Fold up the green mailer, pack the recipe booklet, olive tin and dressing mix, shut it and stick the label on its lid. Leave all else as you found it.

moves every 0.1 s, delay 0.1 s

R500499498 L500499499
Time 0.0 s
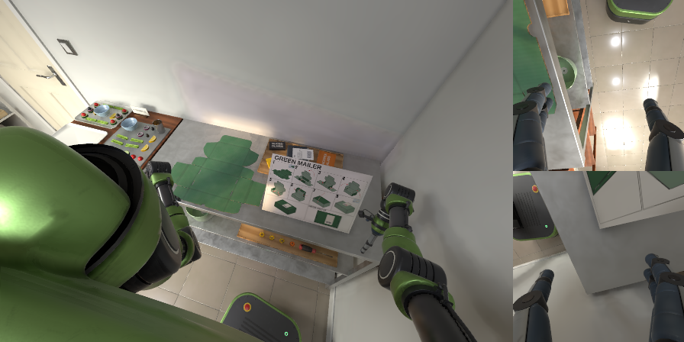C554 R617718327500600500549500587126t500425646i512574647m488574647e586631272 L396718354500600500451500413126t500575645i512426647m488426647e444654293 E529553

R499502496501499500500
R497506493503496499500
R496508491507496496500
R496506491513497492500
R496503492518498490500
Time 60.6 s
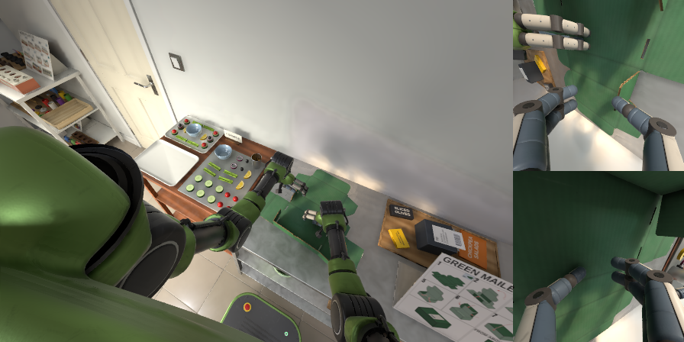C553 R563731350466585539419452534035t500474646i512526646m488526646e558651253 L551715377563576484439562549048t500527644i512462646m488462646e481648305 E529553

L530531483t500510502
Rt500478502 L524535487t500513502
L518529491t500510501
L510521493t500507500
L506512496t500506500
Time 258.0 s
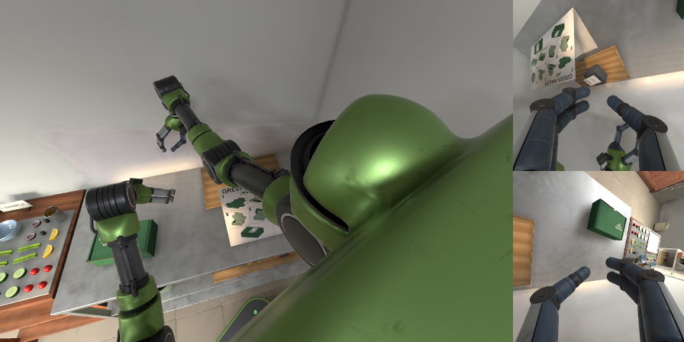C552 R410653397453579460433439458022t500480646i512519647m488519646e479613345 L424648340534579550408517536024t500521646i512480646m488480646e445649237 E450552

B482450525
B484457522
B487465518
B491475514
B494484508
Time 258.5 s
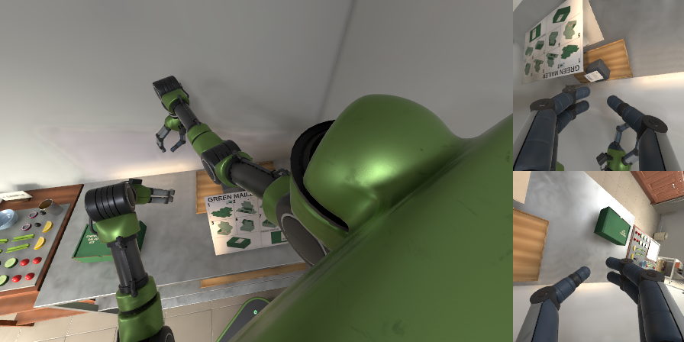C553 R409653396453579460433439458022t500480646i512519647m488519646e475613343 L423648339534580550408516536024t500521646i512480646m488480646e442649236 E450552

hold
hold
hold
hold
hold
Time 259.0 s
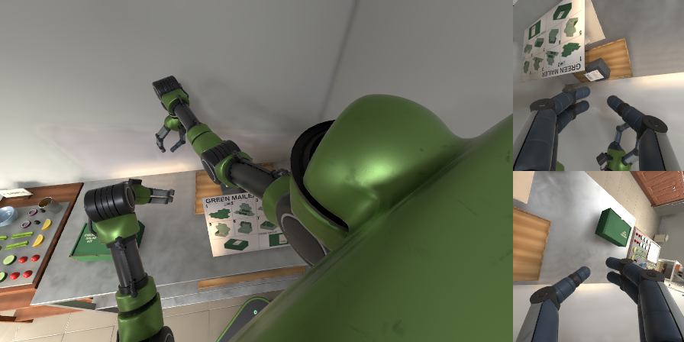C552 R410653396454579460433439458022t500480646i512519647m488519646e477613344 L424648340534579551408517536024t500521646i512480646m488480646e443649237 E450552

hold
hold
hold
hold
hold
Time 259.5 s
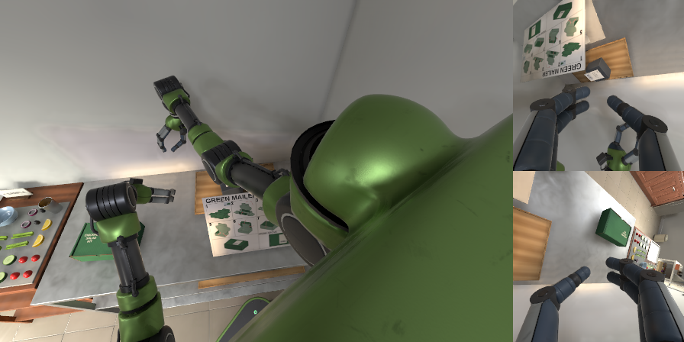C553 R410653397453579460433439458022t500480646i512519647m488519646e477613343 L424648340534579550408516536024t500521646i512480646m488480646e442649236 E450552

hold
hold
hold
R517514505499500504500 L498502499500495494500
R532528512497500508500 L495506499500489489500
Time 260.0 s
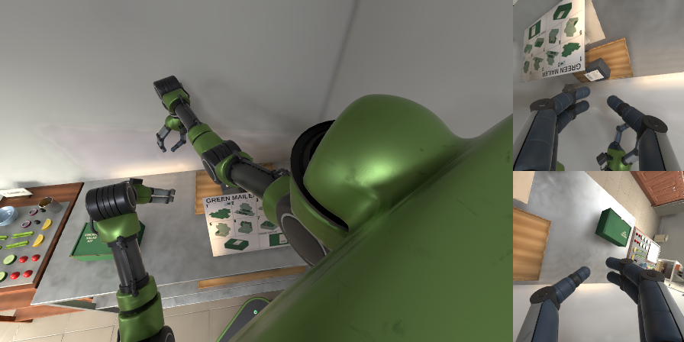C552 R411653397453579460433439458022t500480646i512519647m488519646e478614344 L424648340534579550408517536024t500521646i512480646m488480646e443649236 E450552

R547541517495502511500 L492509499500485484500
R552542518495504511500 L492510500500483483500
R555542516495506509500 L492510500500483483500
R555541513495508507500 L492509499500483483500
R556540511495510506500 L492509499500483483500
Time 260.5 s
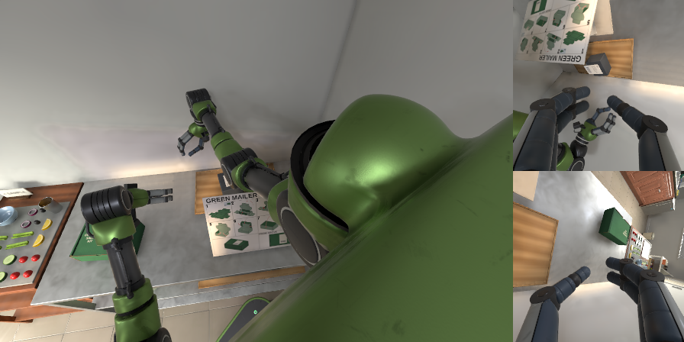C553 R429669404442569457440428465022t500480646i512519647m488519646e493624345 L421652341539571558408537516024t500521646i512480646m488480646e441649234 E450552

R556539510495512505500 L492509498500482483500
R557538509496512505500 L492509499500482483500
R558538508496513505500 L492508499500482483500
R559538507497513505500 L493508500500483483500
R559537507498513505500 L493509499500483483500
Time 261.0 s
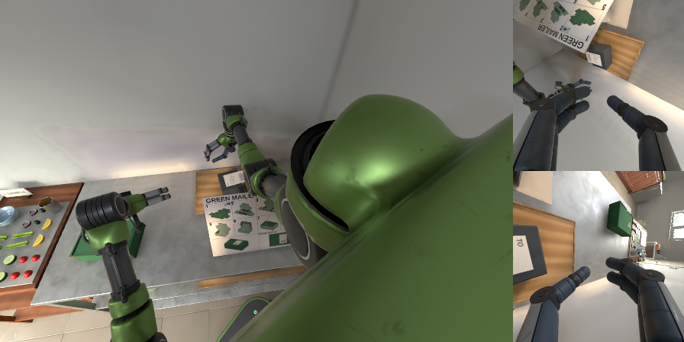C552 R452685409430561463442421480022t500480646i512519647m488519646e508633343 L417656341539561569419558494024t500521646i512480646m488480646e440650232 E450552

R559537506500513504500 L493509499499482483500
R559537505501514504500 L493508499499482483500
R559537504502514504500 L493507500499482483500
R559536504503514504500 L492507499499482484500
R559536504504514503500 L492506499499482484500
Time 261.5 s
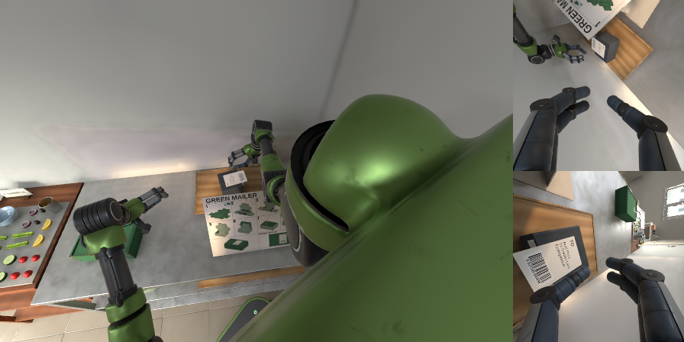C552 R476701412420556478445417491022t500480646i512519647m488519646e521639338 L414659342534553578440576475024t500521646i512480646m488480646e439651231 E450552

R556533504505513502500 L493506499499482484500
R540524502504509501500 L493506500498482484500
R522512500503505500500 L493506500498482484500
L493506500498482484500
L492506500498482484500
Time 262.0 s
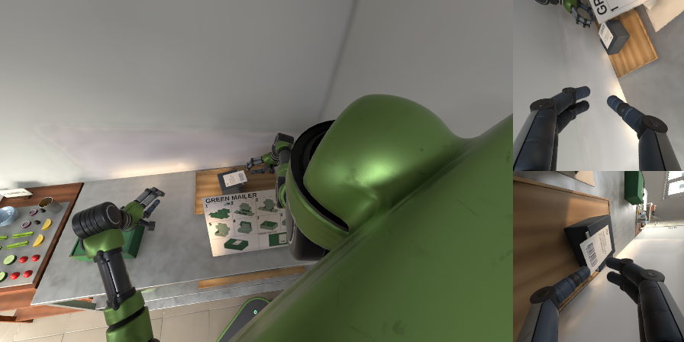C552 R493712415416554492446416495022t500480646i512519647m488519646e527641335 L411662343525548584467586461024t500521646i512480646m488480646e438651230 E450552

L492506500498482484500
L493505499498483485500
L496502499498488489500
hold
hold
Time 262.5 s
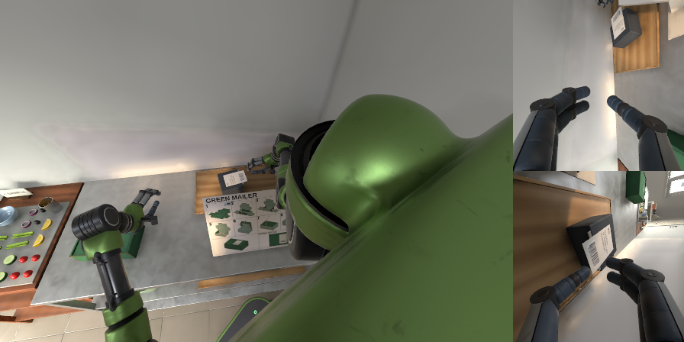C552 R494712415417554492446416495022t500480646i512519647m488519646e528641335 L408664343514546587495589454024t500521646i512480646m488480646e438651230 E450552

hold
hold
R498510498500501500500
R495521498
R492528498
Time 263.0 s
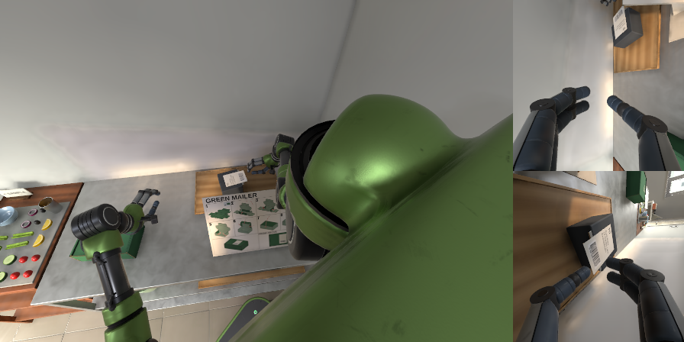C552 R493715415416554492446416495022t500480646i512519647m488519646e528640336 L408664343514547587496588453024t500521646i512480646m488480646e437651230 E450552

R489526498500501500500
R485517498
R481509497
R479503497
R481501496
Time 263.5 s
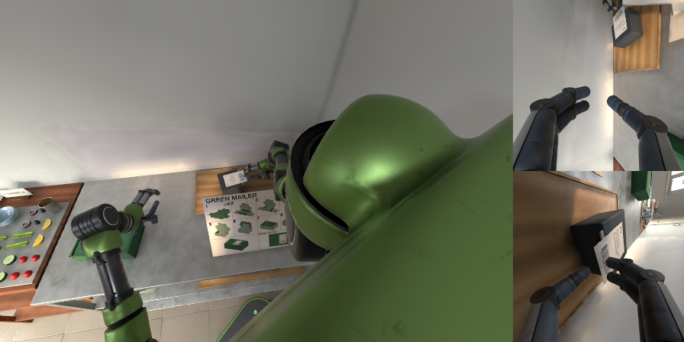C553 R486722414416554493446416496022t500480646i512519647m488519646e525637340 L408664343514547587496588453024t500521646i512480646m488480646e437651229 E450552

R487500497
hold
R498499498
hold
hold
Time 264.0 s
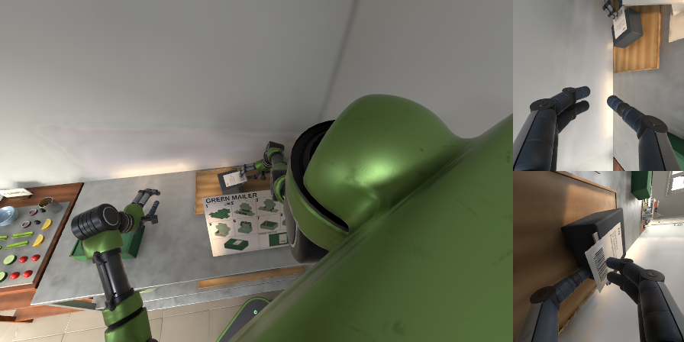C552 R483723414416554493446416496022t500480646i512519647m488519646e524637340 L408664343514547587496588453024t500521646i512480646m488480646e438651230 E450552

hold
Rt500505500i500494500m500495500
hold
Rt500505500i500494500m500495500
Rt500505500i500494500m500495500
Rt500505500i500494500m500495500
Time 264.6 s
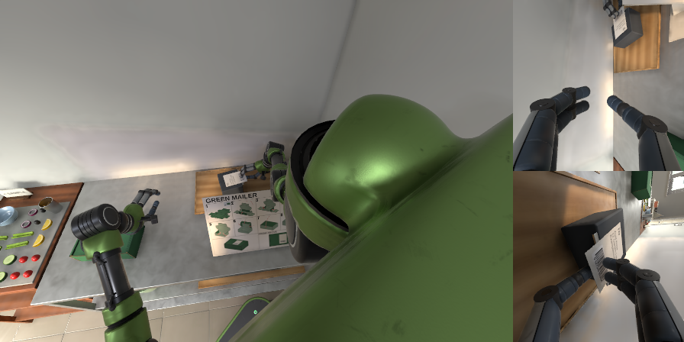C552 R483723414416554493446416496012t500485646i512513647m488514647e524637340 L408664343514547587496588453024t500521646i512480646m488480646e438651230 E450552

Rt500505500i500494500m500495500
Rt500505500i500494499m500495500
Rt500505500i500498499m500495500
Rt500500499i500499499m500495500
Rt500507497i500493497m500495498
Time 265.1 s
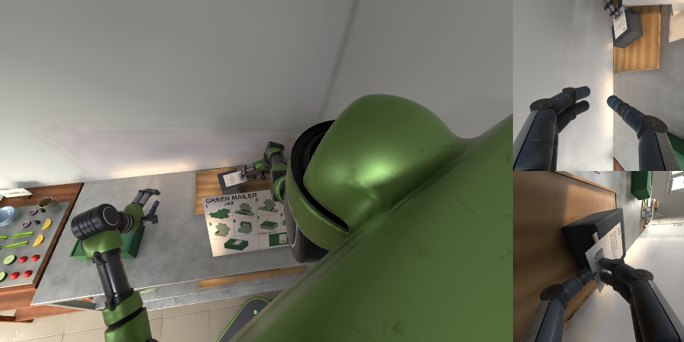C552 R483723414416554493446416496001t500490646i512509647m488509647e524637340 L408664343514547587496588453024t500521646i512480646m488480646e437651230 E450552

Rt500518490i500484493m500487493
Rt500528483i500477488m500480488
R501496498t500528482i500475487m500477487 L497501499500497498500
R501491498m500476487 L492504499499491494500
R501483498t500524485m500476487 L488506500498485491500
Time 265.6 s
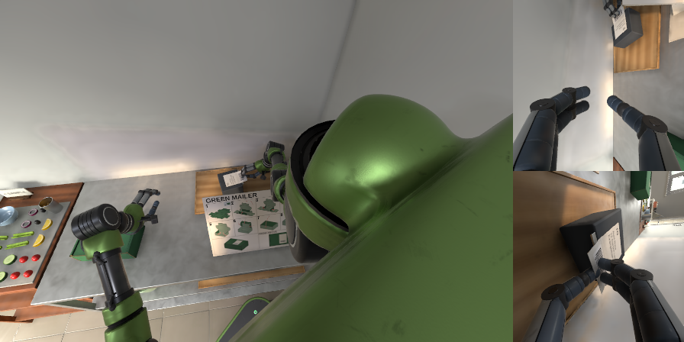C552 R483722414416554493446416496000t500494643i512507646m488508646e524638340 L407664344513546588498588453024t500521646i512480646m488480646e437651230 E450552

R501474498 L486507500497482489500
R502464499 L486507500497481488500
R502458498i500477487 L485507499497481488500
R501456497 L485507499497481488500
R500455498 L484508499497481488500
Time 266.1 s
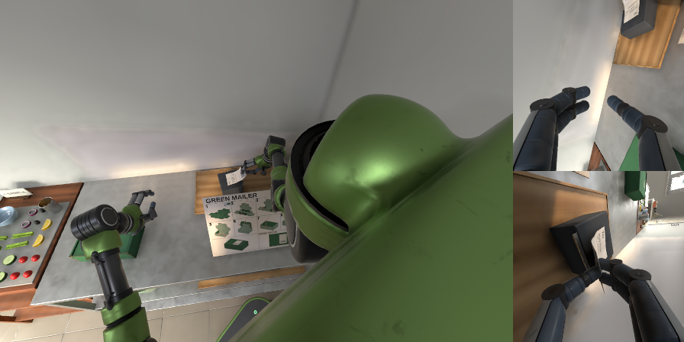C552 R483710414417555493446416496000t500496643i512506646m488507646e524643332 L401668344499549587524585453024t500521646i512480646m488480646e436650230 E450552

R499463498 L484508500496481488500
R499476499 L484508500496481488500
L487506500497485491500
L492503499499490494500
Rt500522487i500476486m500477486
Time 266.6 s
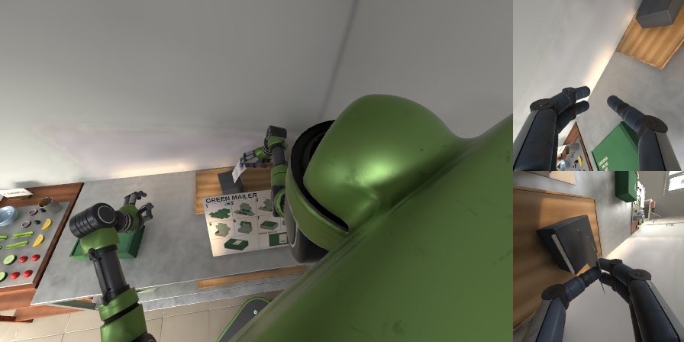C552 R483699414417555493446416496000t500496643i512506646m488507646e524644331 L395671344485555582548577458024t500521646i512480646m488480646e435649232 E450552

L500499498500499499500
hold
L500499498
hold
hold
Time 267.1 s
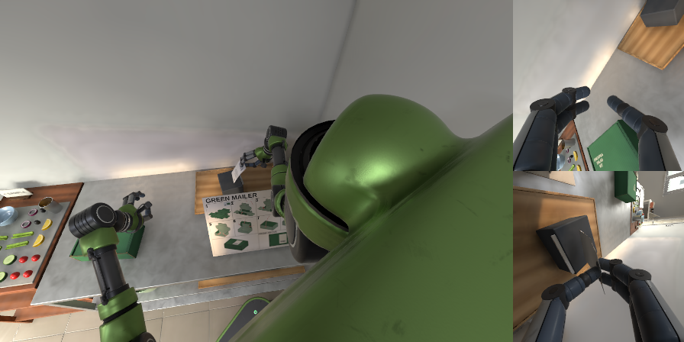C552 R483699414416554493446416496000t500495643i512506646m488507646e524644331 L394671344484555582550576458024t500521646i512480646m488480646e434649232 E450552

R500499499
R500500499
hold
Rt500521488m500476486
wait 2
R480490501500505499500 L497505496498493496500
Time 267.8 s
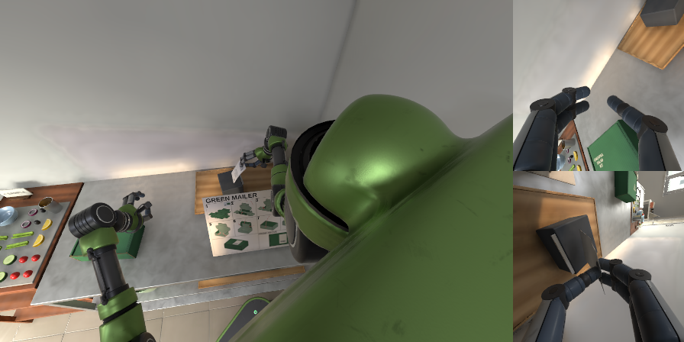C552 R483699414416554493446416496000t500495643i512506646m488507646e524644331 L394671344484555582550576458024t500521646i512480646m488480646e434649232 E450552

R459482502499510497500 L493511493496487492500
R441477501499514496500 L491516490494482489500
R435477497500515495500 L489517488493480487500
R433480494501515496500 L490517488493479487500
R433482490502515496500 L491516488492479487500
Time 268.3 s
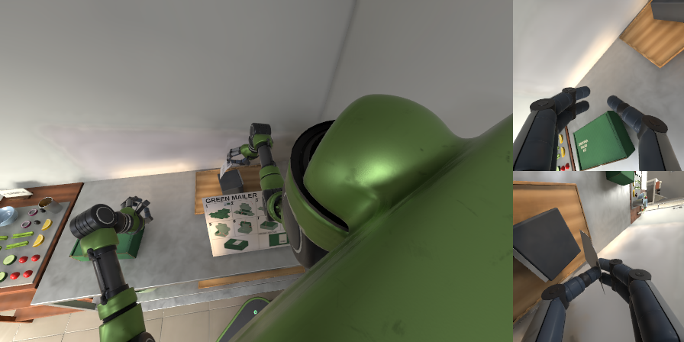C552 R462692415420559507441419506000t500495643i512506646m488507646e516646327 L391677341475564573569564467024t500521646i512480646m488480646e434649233 E450552

R434485485503515497500 L492516487492480487500
R434486481504515497500 L493515487492480487500
R436486475505515498500t500520489i500475485 L493514486492480488500
R437487469506515499500 L494513486492479488500
R441489462507516500500 L494512486492479488500
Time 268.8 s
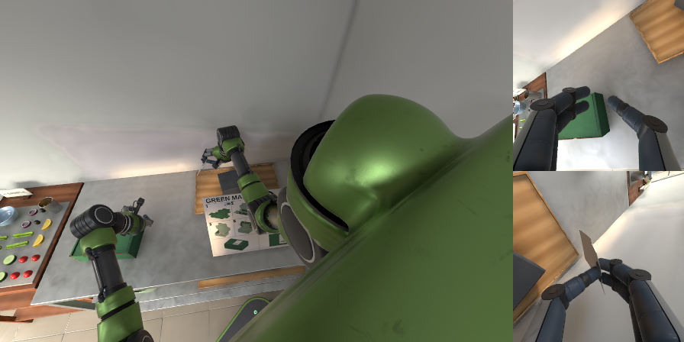C552 R435687408426562527440421515000t500495643i512505646m488506646e506648318 L387684336469577556586547483024t500521646i512480646m488480646e433648234 E450552

R445490457507516501500 L496512486492479488500
R452492449507517502500 L497511486492480488500
R459494443507518503500 L499511486492480488500
R470498437507519504500 L500510486492480488500
R481502433506519505500 L502509486492480488500
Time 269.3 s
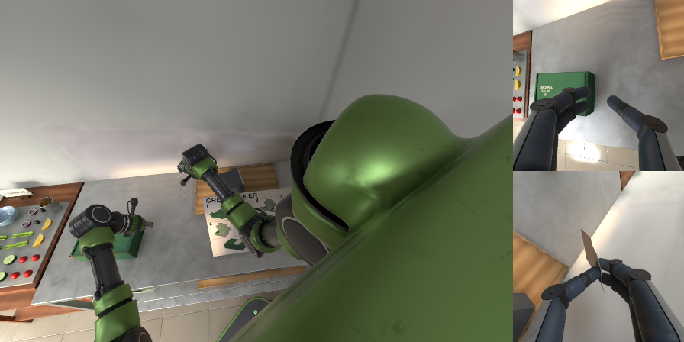C552 R416684388435556551446418521000t500495643i512505646m488506646e503653303 L386690330469588537595531506024t500521646i512480646m488480646e431647235 E450552

R494507431505520505500 L503509487492480487500
R505510431504520506500 L505508487491480487500
R514513432503520506500 L506507487491480487500
R520515434503519507500t500519490m500475485 L508506487490480488500
R522516435502519507500 L510506488490480488500
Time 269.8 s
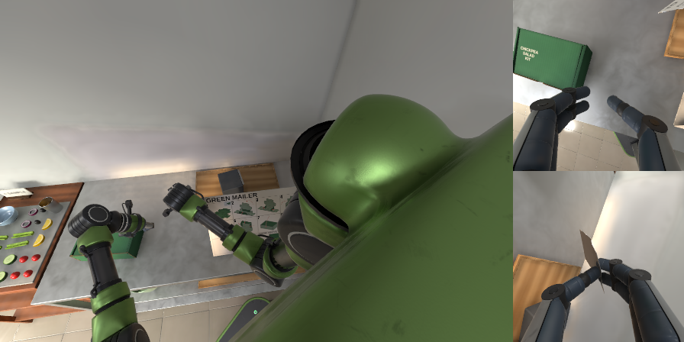C552 R417688361448548571460413530000t500495643i512505646m488506646e515658286 L388693325478596517594516531024t500521646i512480646m488480646e430645237 E450552

R521516436501518508500 L511506488490481488500
R513514435499517510500 L512505488490481487500
R504511437498515512500 L513505488490481487500
R499507454498511509500 L514505489490481487500
L514504490490482488500
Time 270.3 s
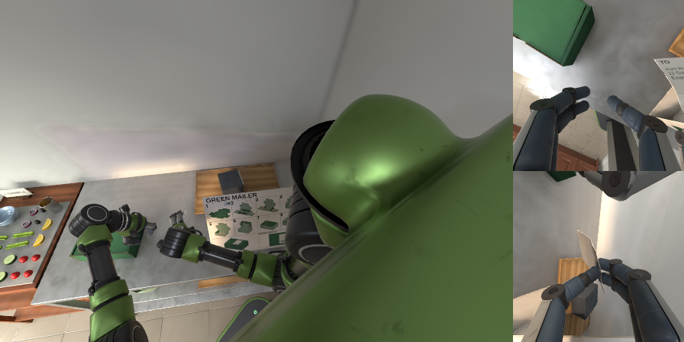C552 R422693336460542581480409537000t500495643i512505646m488506646e525659280 L393696320494600499584506554024t500521646i512480646m488480646e428644238 E450552

R500501491 L511503492493487492500
R501500498
Ri500475484
hold
hold
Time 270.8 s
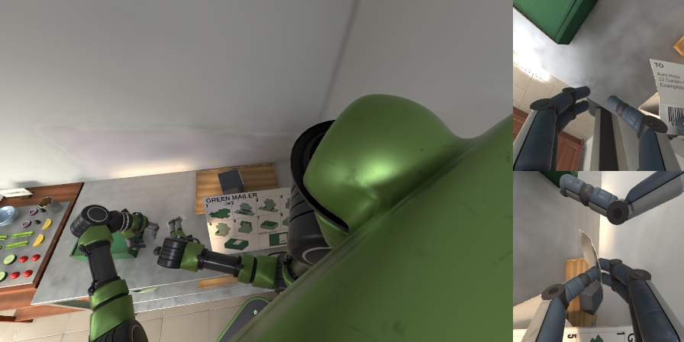C552 R422694334461542582482409538000t500495643i512505646m488506646e526659280 L396697318502600492577504563024t500521646i512480646m488480646e428644238 E450552

hold
B501502499
B505509494
B512518488
B518528482
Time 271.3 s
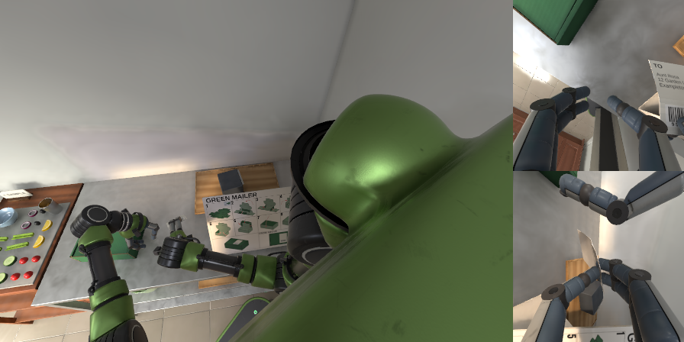C552 R421694333461542582482409538000t500495643i512505646m488506646e523659280 L395696318501600492577504563024t500521646i512480646m488480646e426644238 E450552

L495501498500500499500 B524537476
B529545471
L498500498 B533551467
B536554464
B538557462
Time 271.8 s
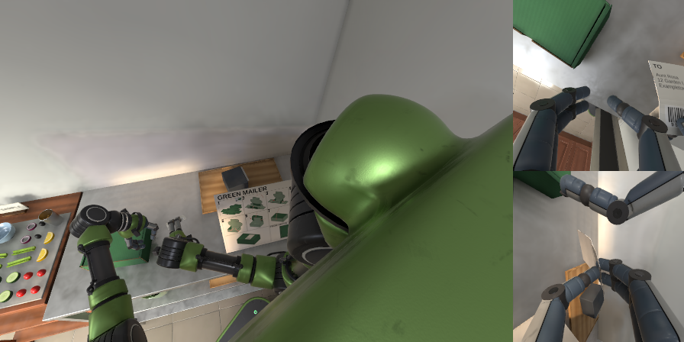C552 R422694334461542582482409538000t500495643i512505646m488506646e528659282 L396697319502600492577503563024t500521646i512480646m488480646e431644239 E450552

Rt500518491i500474484m500475484 B538558461
B537557462
B536554464
B534550467
B530545470
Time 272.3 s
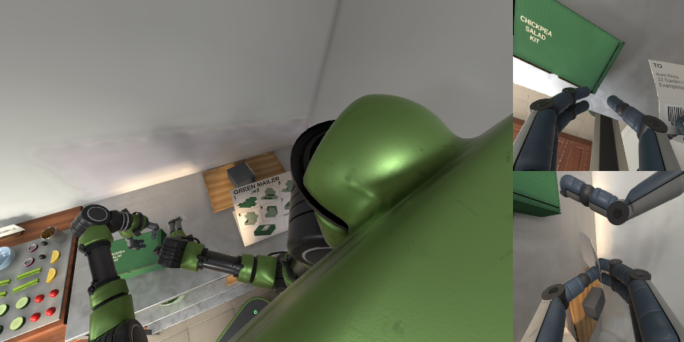C552 R423694334461542582481409538000t500495643i512505646m488506645e527659281 L396697319502600492577503563024t500521646i512480646m488480646e429644239 E450552

B524538475
B518529481
R504499500500500501500 B512520487
B507510493
B503506496
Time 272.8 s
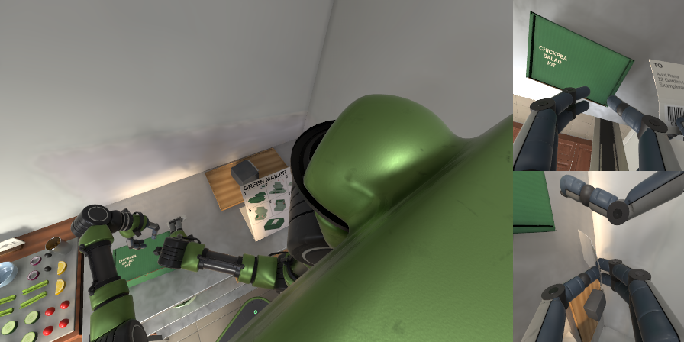C552 R423694334461542582482409538000t500495643i512505646m488506645e528659281 L397697319502600492577503563024t500521646i512480646m488480646e430644239 E450552

B502511494
B505522488
B508534481
B511544476
B514553471
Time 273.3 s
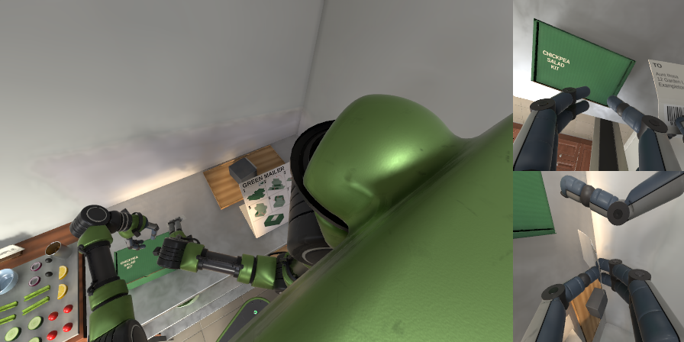C553 R420694332461542582482409538000t500495643i512505646m488506645e523659279 L394697317501600492577504563024t500521646i512480646m488480646e425644237 E450552

B516559468
B517563465
B517565463
B518565462
B517564463
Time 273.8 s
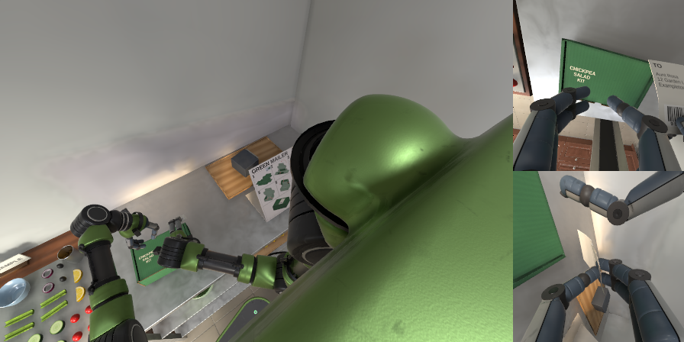C552 R422694334461542582482409538000t500495643i512505646m488506645e526659280 L396697319502600492577504563024t500521646i512480646m488480646e428644239 E450552

B517562465
Rt500518492i500474483m500474483 B515558468
B513551471
B511542476
B509533481
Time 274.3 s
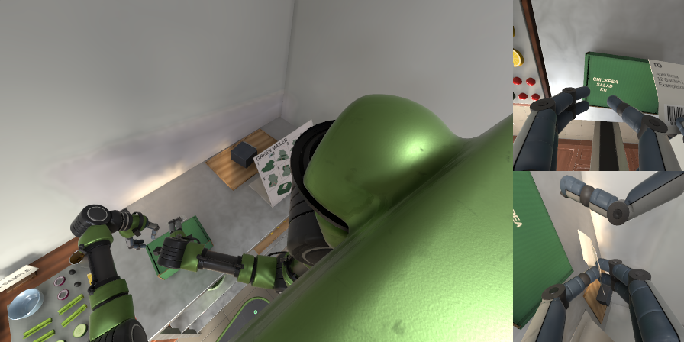C552 R423694334461542582482409538000t500495644i512505646m488506645e528659282 L397697319502600492577503563024t500521646i512480646m488480646e430644240 E450552

B505523488
B502511494
hold
hold
hold
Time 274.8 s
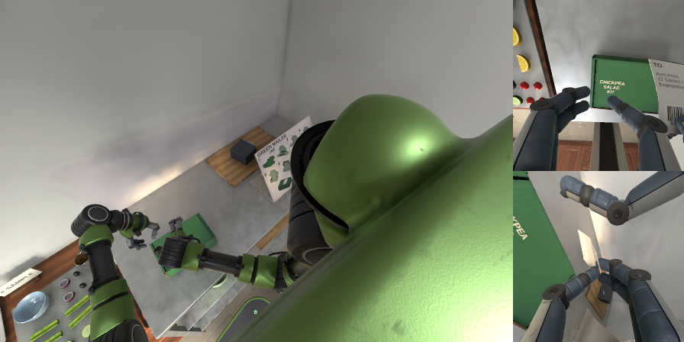C552 R423694334461542582482409538000t500495644i512505646m488506645e526659280 L396697319502600492577504563024t500521646i512480646m488480646e428644239 E450552

hold
hold
hold
hold
L501499499
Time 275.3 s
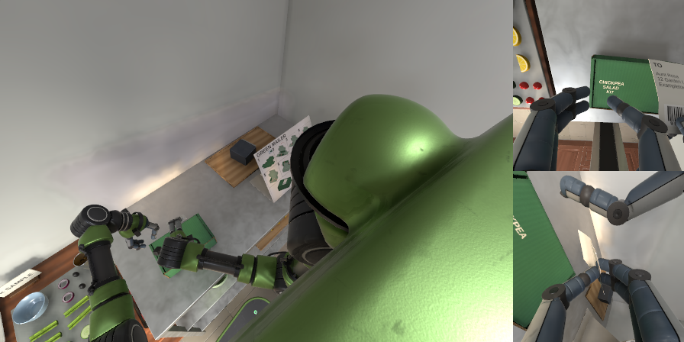C552 R422694334461542582482409538000t500495644i512505646m488506645e526659280 L396697319502600492577503563024t500521646i512480646m488480646e428644239 E450552

hold
hold
hold
hold
R503510494499498499500 L505501503
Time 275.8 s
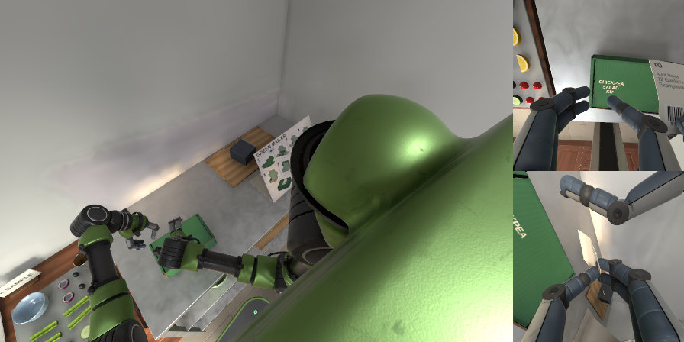C552 R422694333461542582482409538000t500495644i512505646m488506645e526659280 L396697318502600492577504563024t500521646i512480646m488480646e428644239 E450552

R505519489498497499500 L511503508
R508527485497496498500 L516505512
R510527484496497498500 L517505513
R511525485496498498500 L517505513
R511523486496499498500 L517505513
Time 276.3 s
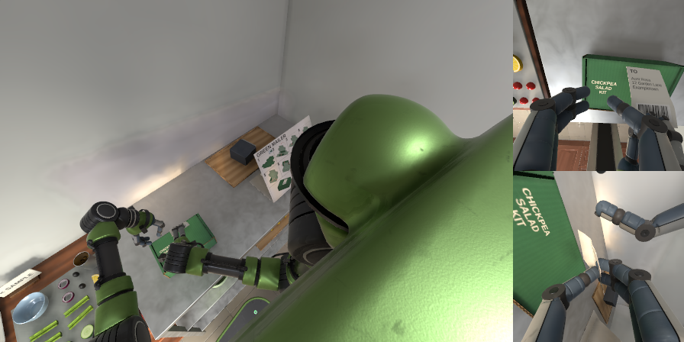C552 R425703328459547578478411541000t500495644i512505646m488506645e529659280 L401699323502600492577504563024t500521646i512480646m488480646e429643241 E450552

R510521487496499498500 L516507513
R510520487496499498500 L517508513
R510519488495500498500 L517510513
R509518490495500498500 L517511513
R507517491494500497500 L517513513
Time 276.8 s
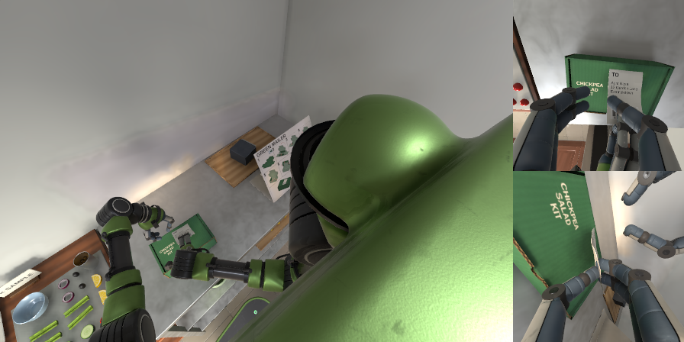C552 R429712324460552575476415546000t500495644i512505646m488506645e532659279 L408703329502600492577504563024t500521646i512480646m488480646e431642245 E450552

R506516493495500497500 L517515513
R505515494494500497500 L517517512
R504514495495500497500 L516518512
R503510496496500498500 L515519511
Rt500517492i500473482m500474482 L515519511
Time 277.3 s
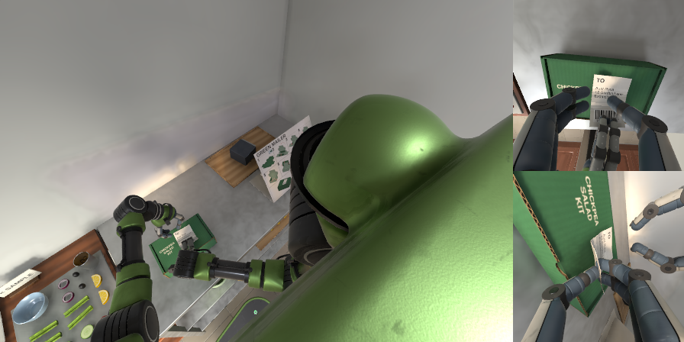C552 R431719321462559571472420552000t500495644i512505646m488506645e532659279 L414710334502600492578504563024t500521646i512480646m488480646e433639249 E450552

L512522508
L509525505
L505524503
L503521501
L501516500
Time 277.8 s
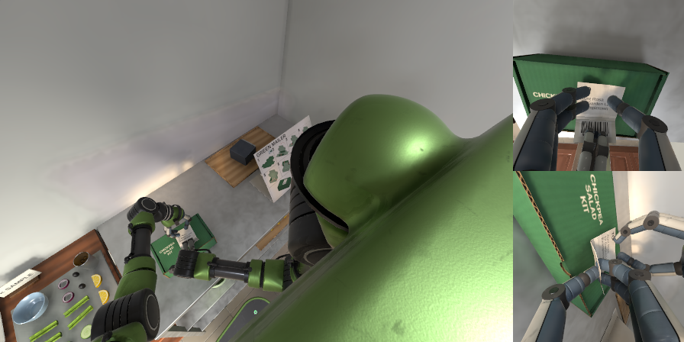C552 R431719321462560571472420553000t500494644i512505646m488506645e532659279 L418720337502600492577504563024t500521646i512480646m488480646e433635254 E450552

L501513498
L501509497i500500501
L500509497i500501501
hold
hold
